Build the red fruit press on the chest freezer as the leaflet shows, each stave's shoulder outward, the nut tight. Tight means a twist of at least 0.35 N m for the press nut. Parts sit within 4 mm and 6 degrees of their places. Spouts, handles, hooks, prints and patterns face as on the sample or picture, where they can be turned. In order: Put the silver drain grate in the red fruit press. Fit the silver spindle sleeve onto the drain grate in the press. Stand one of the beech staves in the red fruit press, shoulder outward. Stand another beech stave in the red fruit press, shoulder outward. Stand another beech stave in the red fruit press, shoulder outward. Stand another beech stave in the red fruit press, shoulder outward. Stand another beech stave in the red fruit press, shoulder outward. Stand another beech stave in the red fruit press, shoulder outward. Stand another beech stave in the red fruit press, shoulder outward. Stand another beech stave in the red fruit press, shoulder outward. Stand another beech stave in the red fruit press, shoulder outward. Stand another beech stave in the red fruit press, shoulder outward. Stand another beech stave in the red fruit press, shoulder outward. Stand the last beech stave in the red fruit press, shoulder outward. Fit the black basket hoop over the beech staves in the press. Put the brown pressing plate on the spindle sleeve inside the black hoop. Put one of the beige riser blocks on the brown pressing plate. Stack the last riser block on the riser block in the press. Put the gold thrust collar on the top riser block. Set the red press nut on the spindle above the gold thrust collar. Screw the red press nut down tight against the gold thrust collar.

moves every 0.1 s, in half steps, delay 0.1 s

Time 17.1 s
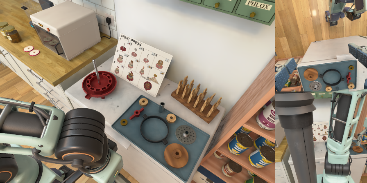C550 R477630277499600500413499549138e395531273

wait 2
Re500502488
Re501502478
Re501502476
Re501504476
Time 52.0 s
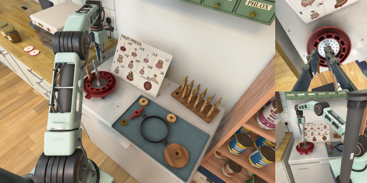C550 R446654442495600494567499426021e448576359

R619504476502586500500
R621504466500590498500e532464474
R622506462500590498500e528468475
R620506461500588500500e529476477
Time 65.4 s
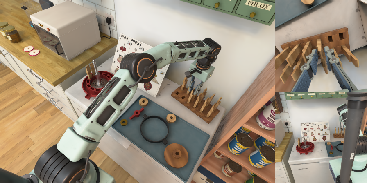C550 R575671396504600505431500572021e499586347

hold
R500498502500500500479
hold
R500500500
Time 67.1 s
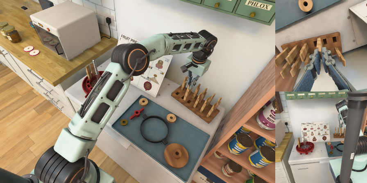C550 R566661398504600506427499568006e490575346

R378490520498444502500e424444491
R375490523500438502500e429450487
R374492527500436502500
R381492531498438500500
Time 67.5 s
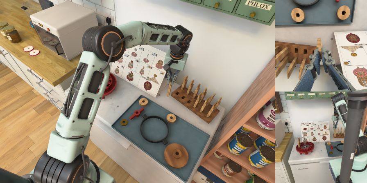C550 R539659402502600507406499533006e474562344

R382492537500436500500
R379490540500436502500
R383490543500438502500
R382492545500436502500
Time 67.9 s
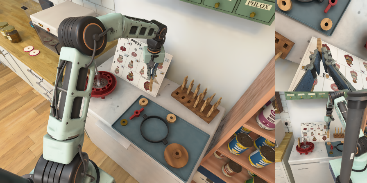C550 R513657410499600507401500486006e464556341

R382492547500436500500
R384492546500438500500e465504511
R382490547500436502500e466510515
R384492546500436502500e470516516
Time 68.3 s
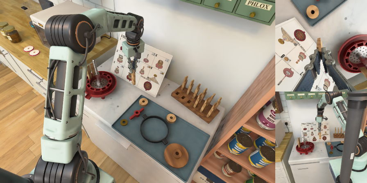C550 R487655421496600505419499441006e456555342

R386492546502438500500
R384492546502438500500
R384494546500438502500
R389496544500440502500
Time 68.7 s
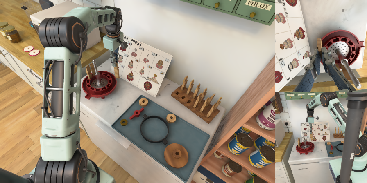C550 R462653431493600502457499410006e450560347

R400498541502444500500
R415502534502454500500
R442508523502468500500
R469512514500480502500
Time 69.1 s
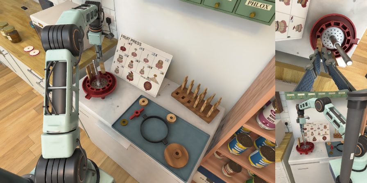C550 R440652440493600499497499400006e444569354

R487506505
hold
R500498500502500500500
hold
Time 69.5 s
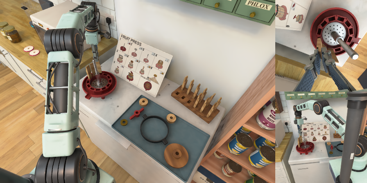C550 R436654442492600498506499400006e443572356

hold
R500510500
R500520500
R500522500
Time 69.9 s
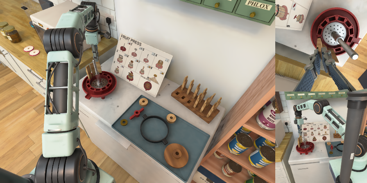C550 R436655442492600499507499400006e443572356

R500518500
R500520500
R500526500
R500526500
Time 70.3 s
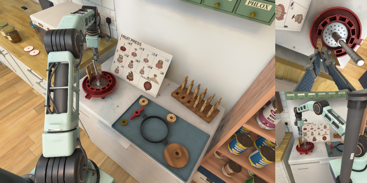C550 R436659442492600499507499400006e443573357

R500520500
R500512500
hold
hold
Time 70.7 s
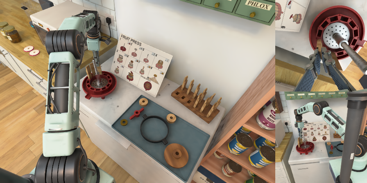C550 R436664442492600499507499400006e443574357

hold
R500500500500500500514
hold
hold
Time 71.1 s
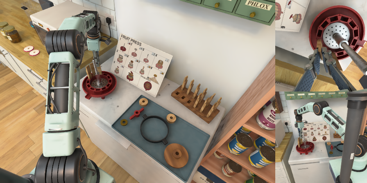C550 R436664442492600499507499400013e443574357

hold
R500492500
R500478500
R502464500
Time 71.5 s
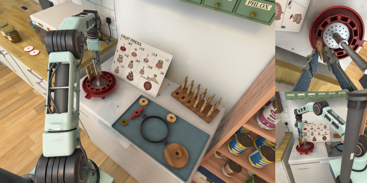C550 R436663442492600499507499400021e443574357

R502456500
R518460493498502500500
R544472487500504500500e511478486
R574486477500510502500e525468479
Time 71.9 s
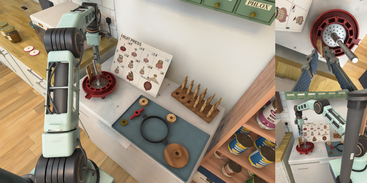C550 R438654441493600499506499400021e444571356

R598492469500522502500
R614500464499536504500
R616504463499546504500
R620506461501552504500
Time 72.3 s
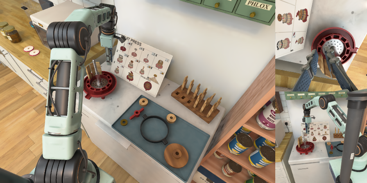C550 R460653434490600501485499401021e451564350

R622504462501556504500
R620504461501556504500
R618506463501554504500e534488483
R622506462502556502500
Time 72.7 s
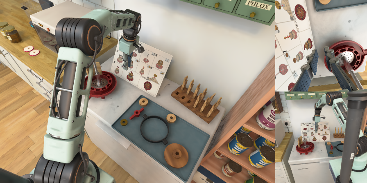C550 R489655424488599507442499419021e463558343

R620506461502556502500
R620506461504556503500
R620506463504556501500
R618506463504554501500
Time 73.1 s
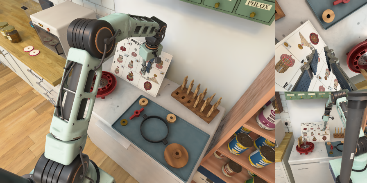C550 R516656415490599514413499451021e472557340

R618506463504554501500
R624506462504556501500e537516499
R620504463504554501500e536520503
R617504465504554499500e539522500
